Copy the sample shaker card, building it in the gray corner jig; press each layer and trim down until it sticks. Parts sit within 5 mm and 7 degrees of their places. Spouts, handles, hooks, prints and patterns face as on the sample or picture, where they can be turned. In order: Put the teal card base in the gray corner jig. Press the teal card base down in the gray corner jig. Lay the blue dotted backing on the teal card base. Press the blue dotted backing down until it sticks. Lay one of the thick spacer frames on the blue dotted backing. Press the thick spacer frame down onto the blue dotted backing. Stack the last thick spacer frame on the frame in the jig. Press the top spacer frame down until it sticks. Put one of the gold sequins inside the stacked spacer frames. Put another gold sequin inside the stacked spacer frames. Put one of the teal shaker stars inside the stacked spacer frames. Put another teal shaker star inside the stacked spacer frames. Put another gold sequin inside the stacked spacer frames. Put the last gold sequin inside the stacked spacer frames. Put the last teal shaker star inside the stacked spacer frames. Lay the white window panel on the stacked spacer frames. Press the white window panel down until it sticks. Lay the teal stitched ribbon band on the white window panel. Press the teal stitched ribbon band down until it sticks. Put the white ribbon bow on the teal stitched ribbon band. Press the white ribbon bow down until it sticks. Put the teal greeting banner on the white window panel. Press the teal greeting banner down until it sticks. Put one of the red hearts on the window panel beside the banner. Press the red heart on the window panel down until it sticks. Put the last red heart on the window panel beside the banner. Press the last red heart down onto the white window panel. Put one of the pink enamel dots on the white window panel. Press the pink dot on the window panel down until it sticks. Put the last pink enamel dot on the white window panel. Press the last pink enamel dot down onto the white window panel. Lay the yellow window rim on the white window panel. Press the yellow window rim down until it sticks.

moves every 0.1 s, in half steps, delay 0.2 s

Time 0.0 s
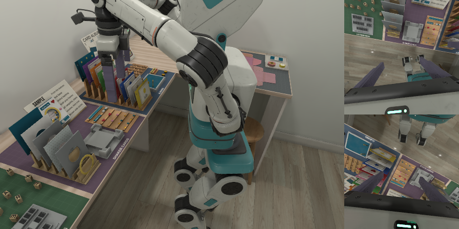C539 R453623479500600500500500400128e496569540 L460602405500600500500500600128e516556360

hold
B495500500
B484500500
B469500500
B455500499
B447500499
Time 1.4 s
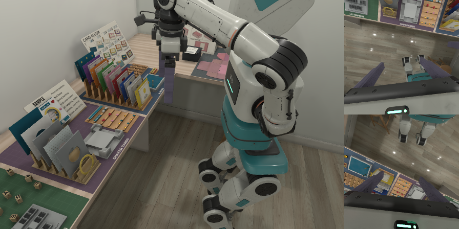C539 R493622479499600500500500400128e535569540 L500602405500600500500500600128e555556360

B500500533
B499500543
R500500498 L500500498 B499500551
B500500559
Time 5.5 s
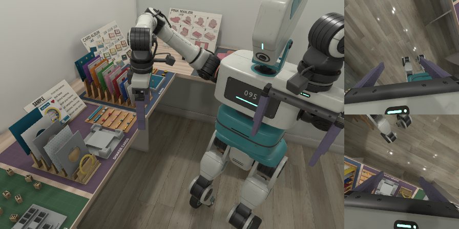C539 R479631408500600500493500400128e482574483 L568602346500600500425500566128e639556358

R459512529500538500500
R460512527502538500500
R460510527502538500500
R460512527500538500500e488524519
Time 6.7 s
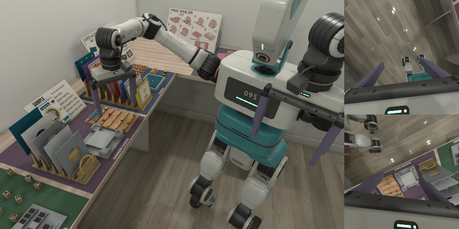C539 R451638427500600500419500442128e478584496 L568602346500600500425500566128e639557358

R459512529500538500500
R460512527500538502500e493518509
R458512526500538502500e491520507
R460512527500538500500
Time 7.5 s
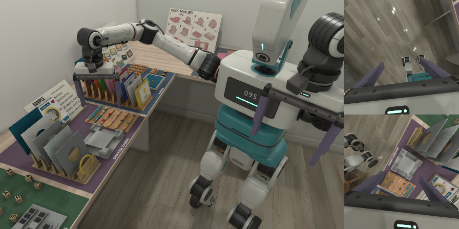C539 R433644439500600500400500497128e475590499 L568602346500600500425500566128e639556358

R466508523502532502500e494512497
R472508520500526500500e494514499
R477508516500522500500
R485504507
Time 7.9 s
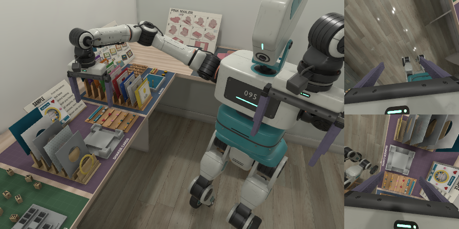C539 R425646444500600500403500523128e474592499 L568602346500600500425500566128e639556358

hold
hold
hold
hold
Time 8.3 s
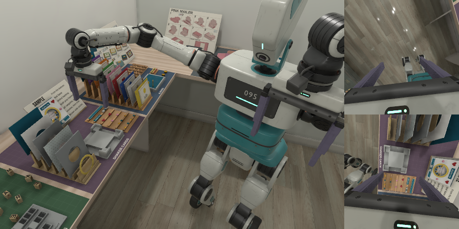C539 R422647446500600500405500532128e474593498 L568602346500600500425500566128e639556358

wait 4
R488500497490502503460
R477500490478504504460
R469502487469504505460
R465504485465504507500
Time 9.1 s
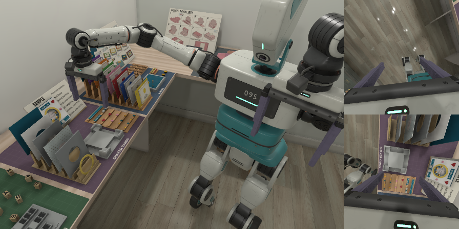C539 R421647446499600497405500533128e474594499 L568602346500600500425500566128e639556358

R463504483463504507460
R461502483463502507460
R461502485463504507460
R461502483463504507465
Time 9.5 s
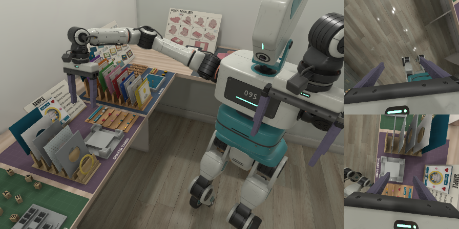C539 R413647443495596472406505535076e474599507 L568602346500600500425500566128e639556358

R461504483463504509500
R461502483463504509500
R463502483463504507500
R463502483463504507500
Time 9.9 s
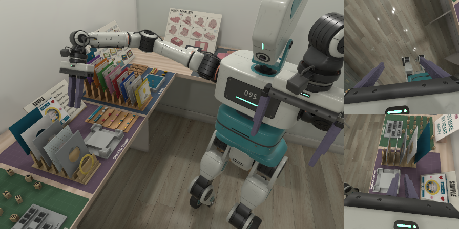C539 R405648439489584448407509535020e475606513 L568602346500600500425500566128e639556358

R461502483463504507500
R461502485463504507500
R461502485463504509500
R463502485463504509500
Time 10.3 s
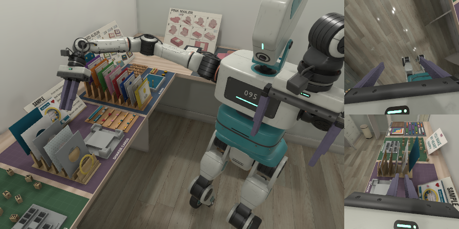C539 R396649435483566427407514535020e476612516 L568602346500600500425500566128e639556358

R463502483463504507500
R463502483465504507500
R469502485471502506500
R477500490478502504500
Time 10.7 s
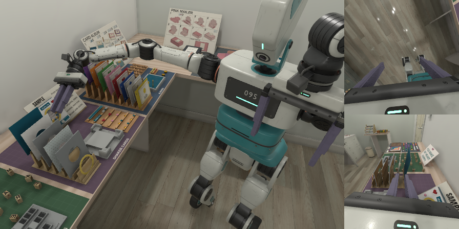C539 R388649432477543412407519533020e474617515 L568602346500600500425500566128e639556358

R487500493486502503500
R494500495494502501500
hold
hold
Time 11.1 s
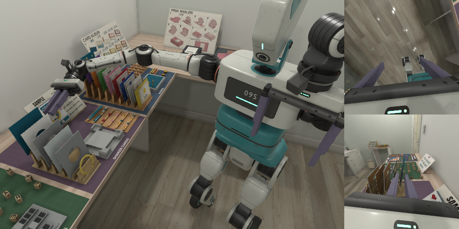C539 R383650429475526407407521531020e472621509 L567602346500600500425500566128e639556358

hold
R495502488
R490504475
R491504467
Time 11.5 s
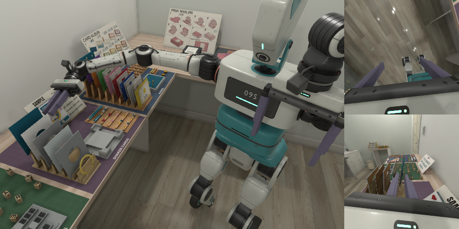C539 R382650429474526407407521531020e472621509 L568602346500600500425500566128e639556358

R490504471
R493502483
R498502496
hold
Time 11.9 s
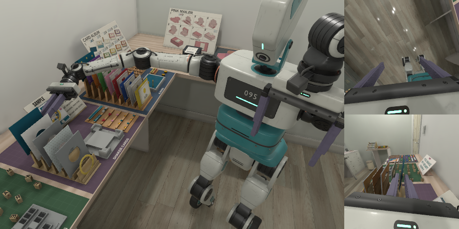C539 R380650423475526407407521531020e470622503 L568602346500600500425500566128e639556358

R500500502500500500480
R500500500
hold
hold
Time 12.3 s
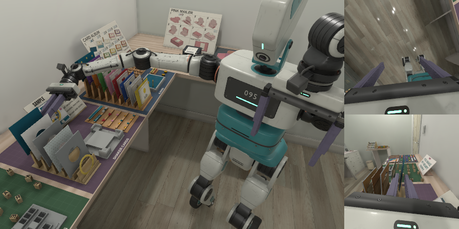C539 R380650423474526407407521531020e470622502 L568602346500600500425500566128e639556358

R500498504
R503486516502500500500
R507472533506498499500
R517468562512496495500
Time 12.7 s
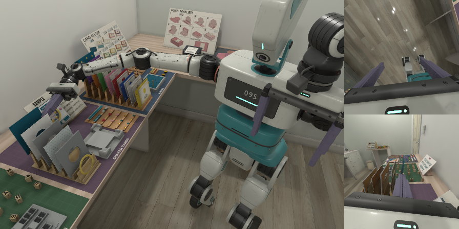C539 R380650423475526407407521531000e470622503 L568602346500600500425500566128e639556358

R525472584519494494500
R528474599523494492500
R530474599523496490500
R532478591523498488500
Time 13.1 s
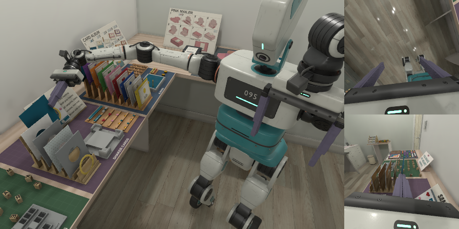C539 R384644438478537410407520531000e473617510 L568602346500600500425500566128e639556358

R535484579519498484500e518480526
R536498547512504475500
R537512513505512470500
R537520493499516468500
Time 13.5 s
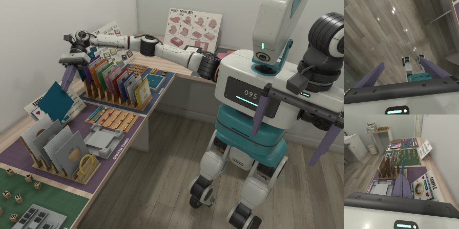C539 R391639457484552416410526534000e477613518 L568602346500600500425500566128e639556358

R537520487497516466500
R535520485497516466500
R535520485497518468500
R533520487497518468500
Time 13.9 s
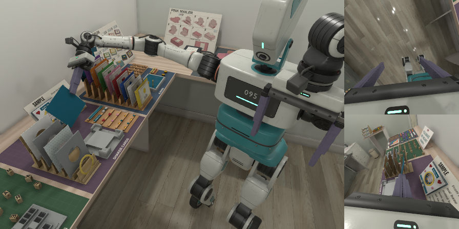C539 R400644456488556418423547544000e481616525 L568602346500600500425500566128e639556358

R535520487497516468500
R533520485497516468500
R533520485497516466500e515518515
R535520485497516466500e515518513
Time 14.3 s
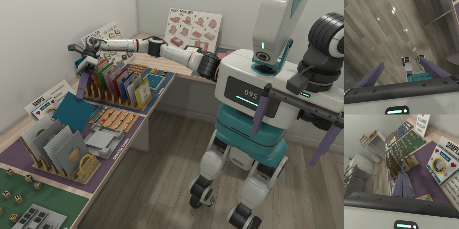C539 R407648453490557418444565551000e484619530 L568602346500600500425500566128e639556358

R535520487499518468500e513516513
R533518487499518468500e513512513
R535522487497516468500e513514513
R535522485497516468500
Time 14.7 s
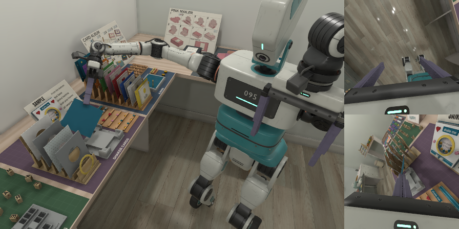C539 R415653449494557418469577556000e487623534 L568602346500600500425500566128e638557358

R535522485497516466500
R535520487497516468500
R533520487497516468500
R529516488498514472500
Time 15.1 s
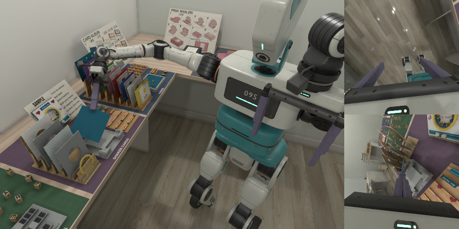C539 R422657446498556417496583556000e490625537 L568602346500600500425500566128e639557358

R523514490500512480500
R512508495499506488500
hold
R500500500500500500500
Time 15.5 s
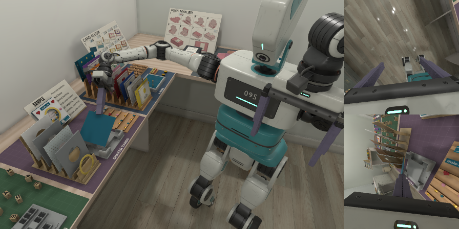C539 R428661444499556417517582555000e492627539 L568602346500600500425500566128e639557358

hold
hold
R500514500
R498530500
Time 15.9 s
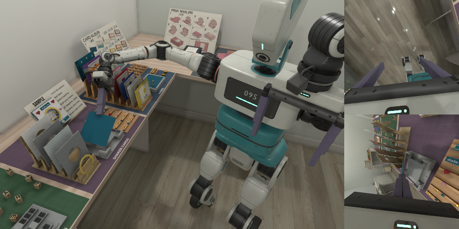C539 R428661444500555417518582554000e493627539 L568602346500600500425500566128e639557358

R498532498
R498526498
R498518496
R499510494
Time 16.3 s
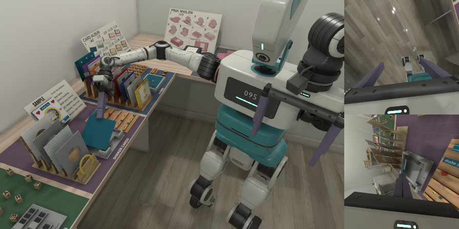C539 R428666443500555417518582554000e492627539 L567602346500600500425500566128e639557358

hold
hold
R500500500
hold
R500500500500500500520
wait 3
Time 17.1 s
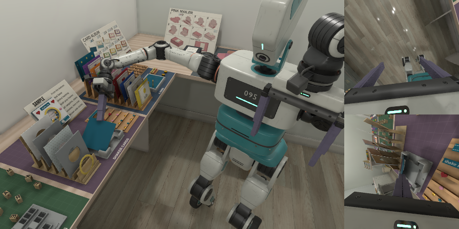C539 R428668443500555417518582554000e492626538 L568602346500600500425500566128e639557358

hold
hold
R500502500
R502510504504500498500
R503520510508500497500
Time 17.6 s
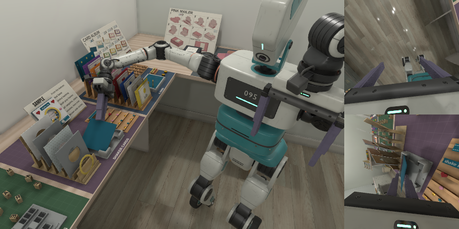C539 R428668443500555417518582554020e492626538 L568602346500600500425500566128e639557358

R503528512510500497500
R503534512512500497500
R503536510514500495500
R503532508512500495500
